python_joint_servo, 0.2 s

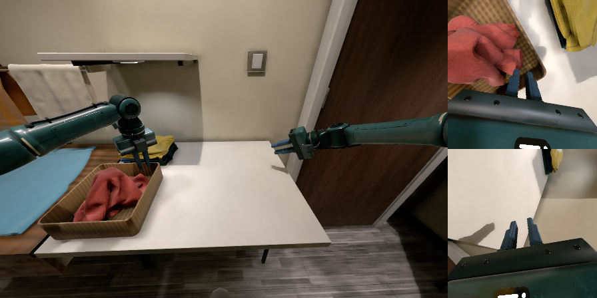R joints 119 42 -148 77 -163 -34 -10, 632 -225 112, 49 70 -52, 21 49 85, 21. L joints 94 42 -86 77 88 -97 80, 554 277 100, 3 4 -100, 71 -71 -1, 14. Torso joints 256. Base. Head -1 31. Camera 119 -2 426, 85 -2 -52, -2 -100 0
right.servo_j([2.079, 0.728, -2.577, 1.344, -2.843, -0.598, -0.182])
right.gripper.move(0.021)
left.servo_j([1.643, 0.738, -1.501, 1.345, 1.544, -1.696, 1.388])
left.gripper.move(0.014)
torso.move(0.256)
base.move(0.000, 0.000, 0.000)
head.move(-0.020, 0.548)

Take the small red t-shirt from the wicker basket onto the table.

right.servo_j([2.078, 0.728, -2.576, 1.344, -2.843, -0.597, -0.183])
left.servo_j([1.642, 0.737, -1.502, 1.345, 1.544, -1.695, 1.388])
